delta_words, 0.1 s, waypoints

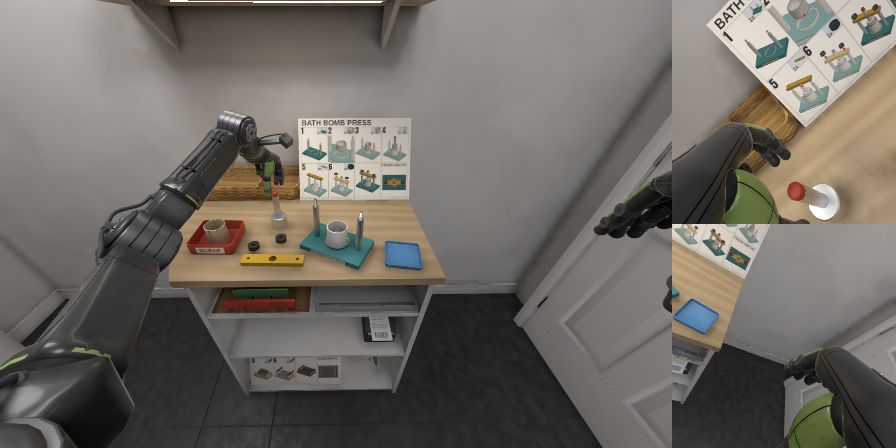R 333 192 192, 0 100 0, 30 0 95, 96, tips 15 -12 123, 21 106 124, 4 106 125, -13 107 122, -28 104 102. L -185 349 650, 0 100 -1, -14 -1 -99, 65, tips 15 -7 124, 24 -86 125, 7 -87 126, -10 -41 66, -21 -39 60. Camera 495, 0 60 80, 100 0 0

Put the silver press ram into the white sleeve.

R right 0 tipaway 0 L left 2 down 52 away 1 tipaway 0 close 24t500486500i500509500m500515500l500500500
